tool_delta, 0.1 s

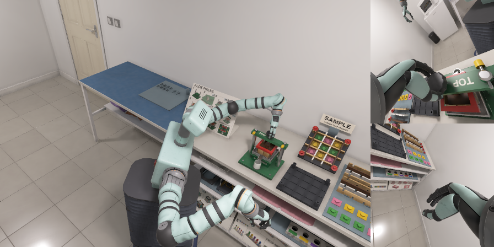R 311 928 566, -1 100 0, 100 1 -7, 17, tips 13 24 105, 20 54 105, 5 54 105. L 557 998 1228, 1 100 0, 19 0 98, 43, tips 9 -12 104, 19 -68 105, 5 -68 105. Base. Camera 1240, 2 61 79, 100 -3 0

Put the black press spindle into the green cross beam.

R500499500500500500501t500500500 L500500501500501494498t500501500i500499500m500499500 B500500500
